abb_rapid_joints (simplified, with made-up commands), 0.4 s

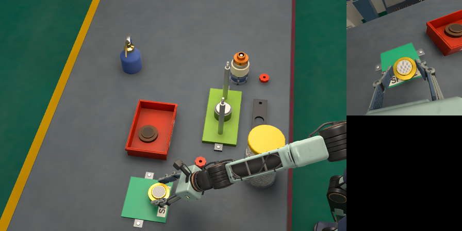R joints -50 64 -32 71 -1 12 43, 745 340 49, 70 3 -71, 4 -100 0, 73. Torso joints 439. Camera 444 967 1416, 21 -56 -80, -95 -30 -4
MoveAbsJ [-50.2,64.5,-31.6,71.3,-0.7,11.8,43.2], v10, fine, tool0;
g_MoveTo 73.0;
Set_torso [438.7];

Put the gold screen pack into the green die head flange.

MoveAbsJ [-51.9,54.1,-32.1,82.5,-2.2,10.0,40.5], v200, fine, tool0;
g_MoveTo 63.7;
